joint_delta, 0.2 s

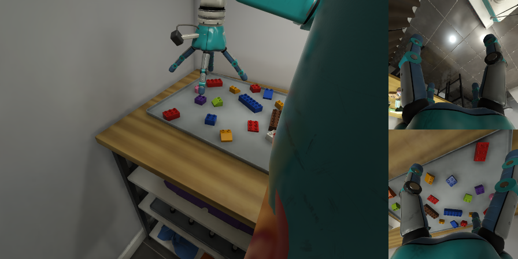R joints 2 56 3 108 60 -103 85, 343 -489 157, 1 3 -100, 34 -94 -2, 126, tips 0 -73 123, 96 0 108, 0 72 123, -96 0 108. L joints -55 49 41 137 -113 94 -88, 99 519 185, 0 0 -100, 0 -100 0, 126, tips 0 73 123, 73 0 123, 0 -73 123, -73 0 123. Torso joints 589. Base. Head -58 40. Camera 120 -72 373, 41 -65 -64, -85 -53 0

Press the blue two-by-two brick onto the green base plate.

R476499516502488502519500t500500500i499500501m500500500r501500501 B500500500
